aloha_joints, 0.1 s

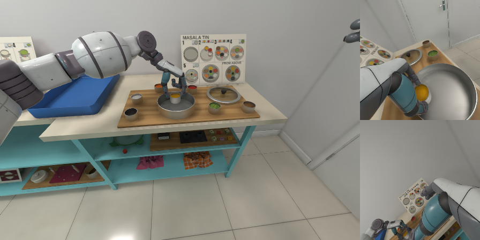R joints 67 65 9 137 -101 62 -83, 593 -227 1213, 29 90 -32, 95 -29 5, 119, tips 21 -14 152, 30 130 154, 6 130 155. L joints 124 50 -83 85 117 -68 -30, 809 199 917, -17 -10 -98, -44 90 -1, 32, tips 21 -21 153, 22 -91 154, 9 -55 79. Torso joints 288. Camera 257 22 1245, 73 20 -65, 27 -96 0
[2.167, 0.868, -1.455, 1.475, 2.036, -1.182, -0.525, 0.27, 0.021, -0.021, 0.153, 0.022, -0.091, 0.154, 0.009, -0.055, 0.079, 1.170, 1.126, 0.160, 2.393, -1.763, 1.089, -1.451, 1.00, 0.021, -0.014, 0.152, 0.030, 0.130, 0.154, 0.006, 0.130, 0.155, 0.288]

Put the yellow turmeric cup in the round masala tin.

[2.168, 0.869, -1.454, 1.476, 2.036, -1.182, -0.525, 0.14, 0.022, -0.026, 0.152, 0.022, -0.087, 0.154, 0.009, -0.055, 0.080, 1.169, 1.126, 0.161, 2.393, -1.763, 1.089, -1.451, 1.00, 0.021, -0.014, 0.152, 0.030, 0.130, 0.154, 0.006, 0.130, 0.155, 0.288]
